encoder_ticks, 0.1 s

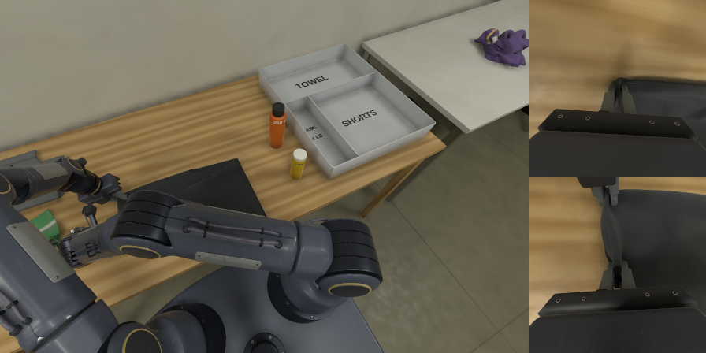R joints -60 94 -6 51 -43 54 83, 450 265 18, 48 -16 -86, 1 -98 19, 12. L joints 9 60 -11 74 2 39 -15, 580 274 18, 9 -18 -98, 1 -98 18, 11. Torso joints 577. Base. Head -25 59. Camera 34 -26 775, 47 -22 -86, -42 -91 0
1367,3121,1974,2629,1561,2659,2995,12,2152,2733,1928,2893,2068,2486,1874,11,577,0,0,2048,1762,2719

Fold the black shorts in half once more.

1371,3122,1977,2630,1563,2656,2992,6,2153,2736,1929,2891,2069,2486,1874,6,576,0,0,2048,1762,2719
